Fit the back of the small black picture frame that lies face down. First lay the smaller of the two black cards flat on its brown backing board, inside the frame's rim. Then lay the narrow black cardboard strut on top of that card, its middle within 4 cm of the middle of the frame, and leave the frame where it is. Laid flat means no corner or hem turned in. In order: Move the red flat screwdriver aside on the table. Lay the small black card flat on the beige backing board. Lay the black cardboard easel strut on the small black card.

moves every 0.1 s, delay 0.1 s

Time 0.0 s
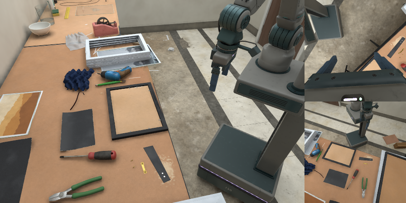C541 R562618415499600500443500418110e623520464

hold
R500502500
R500507500e500507500
R500514500e500514500
R500520500e500520500
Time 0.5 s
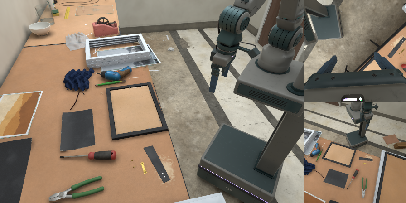C541 R562620415499600500443500418110e623521464

R500524500e499522499
R500525500e499523499
R500524500e499522500
R500522500e500521500
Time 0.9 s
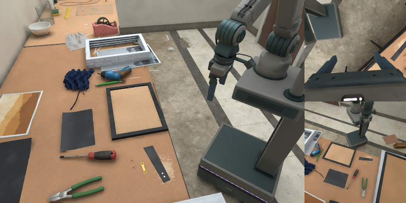C541 R562630415499600500443500418110e623530464

R500520501e501521500
R500521501e500522500
R501522500e500522500
R501521500e500522500
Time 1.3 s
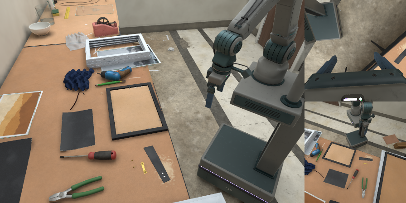C541 R562639415499600500443500418110e623539464

R500521500e500522500
R500520500e500522501
R500521500e500522500
R500520500e501521500
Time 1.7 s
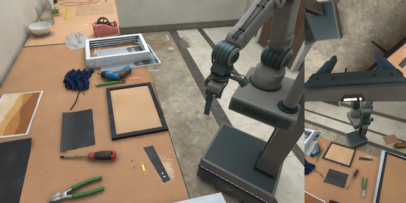C541 R562648415499600500443500418110e623548464

R500517500e502520501
R500511500e502515502
hold
hold
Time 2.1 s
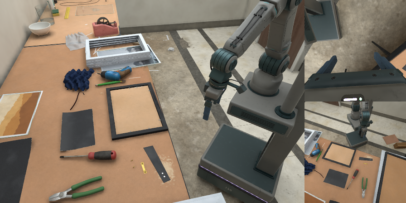C541 R562654415499600500443499418110e623556464

hold
hold
hold
R500500500
R498501494498500501500
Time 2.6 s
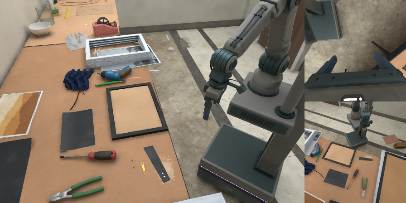C541 R562654415499600500443500418110e623556464

R493502481494501502500
R488503465489501503500
R482503449485502504500
R477501435480504505500
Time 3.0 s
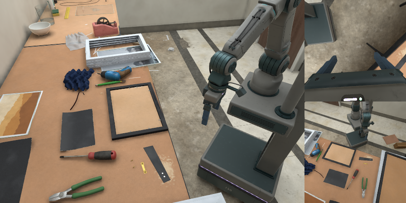C541 R558655405496599489443489419110e621557463

R472497423475506505500e474516488
R467491415470509505500e470520489
R460484411466513505500e467524488
R454475412463517505500
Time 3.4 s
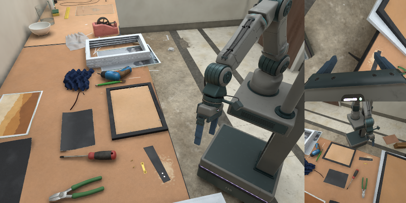C541 R546653373486589456437458435110e611564457

R445467420461521504500
R436461434461526501500
R427460452461531498500
R421464473462535495500
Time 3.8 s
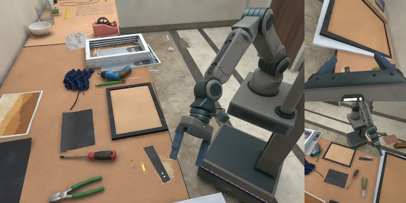C541 R522639342464555425426434487110e597577452

R418474496465539492500e466542496
R419488514468541489500e470543495
R425504529473541487500e473544495
R433518541476539485500e475543495
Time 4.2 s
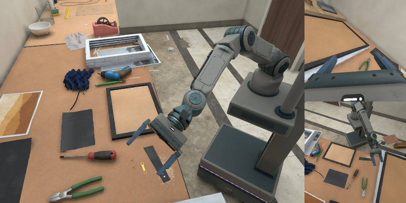C541 R490631342429527435432453556110e584593449

R444530548480537483500e481540495
R457537549483534483500e485536495
R469540546487530484500e489532495
R479539542491526486500e492527496
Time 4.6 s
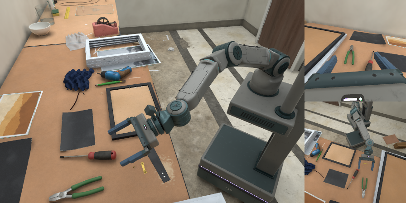C541 R469644361411533469463487592110e576609447

R488533533493520488500
R493524524495514492500
R497514514498508495500
R499505505
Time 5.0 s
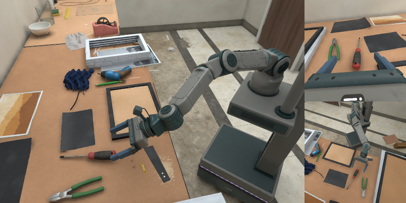C541 R463656374411544488486500599110e573618446

R501501501
hold
hold
R493509497499500500460
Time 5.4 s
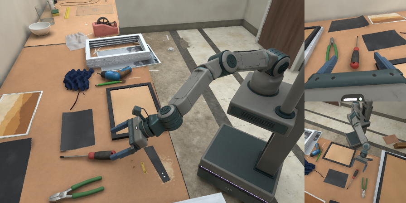C541 R464657374412545489488500599110e573619446

R486518495499499501460
R485526495500499501460
R489525498500499501500
R494522499500499501500
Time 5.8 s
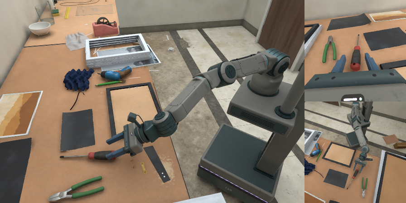C541 R459664373411545488487500599056e574628441

R496519499
R498515499500499501500
R499511500
R500506501
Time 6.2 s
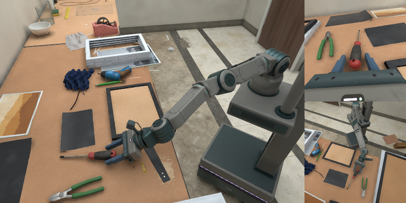C541 R457672372411544487485500599056e574636439

hold
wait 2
R500501500
R500503500
hold
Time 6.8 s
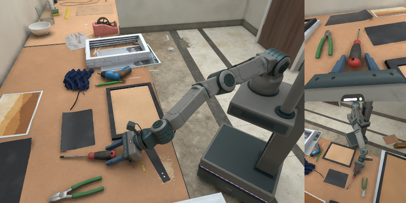C541 R457673372411544487485500599056e574637439

hold
R500501500500500500460
R500500500500500500460
R500499500499500499460
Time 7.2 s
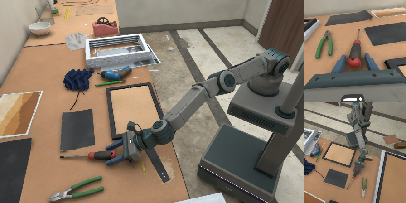C541 R457673372411543487486500599039e574637439

R499498502500500499490
R499489507500498498490
R498479514500496497490
R494471526501495497500
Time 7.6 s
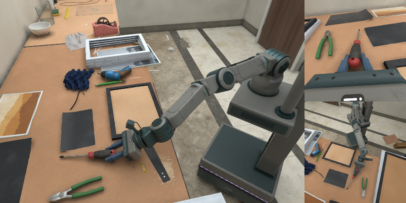C541 R457670374412545485484500599034e573635440

R491475534501494497500
R488481540501494497500
R487486543501494496500
R487491543501494496500
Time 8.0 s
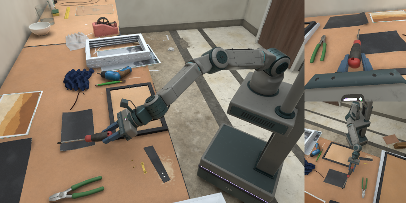C541 R453661388416549479476499597034e568621457

R486494543500494497500
R486497544501495497500
R487501542501495496500
R489504535501495496500
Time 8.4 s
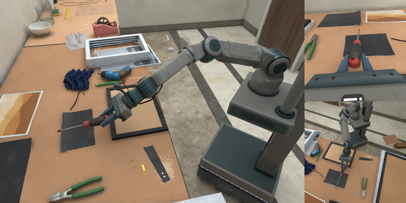C541 R448659406420554474468500595034e564616473

R491505527500495497500
R495504515
hold
R500500500
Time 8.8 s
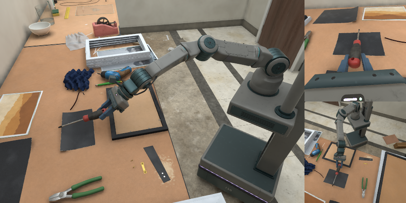C541 R445661416424557469463501593034e562619482

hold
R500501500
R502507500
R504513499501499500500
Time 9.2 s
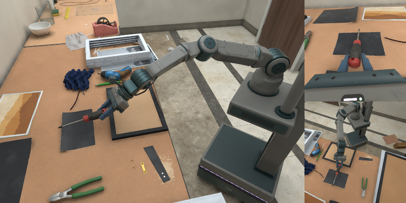C541 R445662415424557469463501593034e562619482

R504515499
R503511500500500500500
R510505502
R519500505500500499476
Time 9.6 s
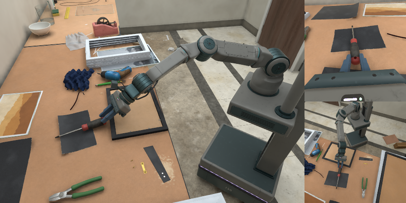C541 R446667415424558469463500593025e562620483

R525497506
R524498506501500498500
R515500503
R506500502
